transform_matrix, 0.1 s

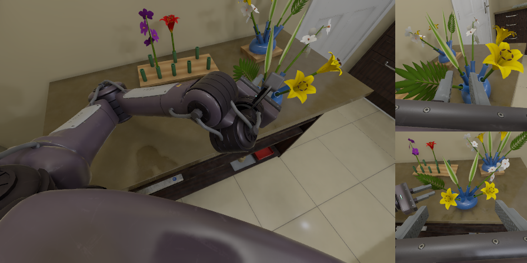R 434 -289 361, 61 61 -50, 71 -71 0, 110. L 488 -47 198, 96 -25 -16, -29 -90 -34, 26. Base. Camera 121 20 475, 53 16 -83, 29 -96 0
right matrix: 0.354 0.706 0.613 0.434 0.352 -0.708 0.612 -0.289 0.867 -0.001 -0.499 0.361; gripper: 0.110
left matrix: 0.058 -0.290 0.955 0.488 -0.367 -0.896 -0.250 -0.047 0.929 -0.336 -0.158 0.198; gripper: 0.026
base: 0.000 0.000 0.000

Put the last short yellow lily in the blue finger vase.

right matrix: 0.355 0.706 0.613 0.435 0.352 -0.708 0.612 -0.289 0.866 -0.001 -0.500 0.360
left matrix: 0.033 -0.282 0.959 0.496 -0.367 -0.896 -0.251 -0.050 0.930 -0.344 -0.133 0.245
